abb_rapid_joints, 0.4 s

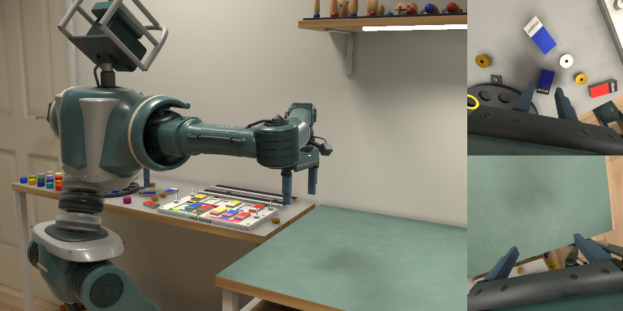R joints 105 84 -99 118 -86 94 -64, 361 -383 163, 1 0 -100, -99 -14 0, 110. L joints 71 79 -83 118 81 -81 7, 365 356 52, 0 0 -100, -55 -84 0, 40. Torso joints 360. Base. Camera -618 -1192 514, 66 72 -19, 74 -68 1
T_ROB_R: MoveAbsJ [104.6,83.7,-98.5,118.2,-86.2,94.5,-63.7], vmax, fine, tool0;
T_ROB_R: g_MoveTo 110.0;
T_ROB_L: MoveAbsJ [70.5,79.0,-83.3,118.2,80.7,-80.8,6.6], vmax, fine, tool0;
T_ROB_L: g_MoveTo 40.1;
Set_torso [359.7];
Set_base [0.0,0.0,0.0];

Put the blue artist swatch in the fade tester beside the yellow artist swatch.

T_ROB_L: MoveAbsJ [67.1,77.7,-85.2,116.6,77.4,-76.9,6.5], vmax, fine, tool0;
Set_base [-0.1,0.1,0.0];
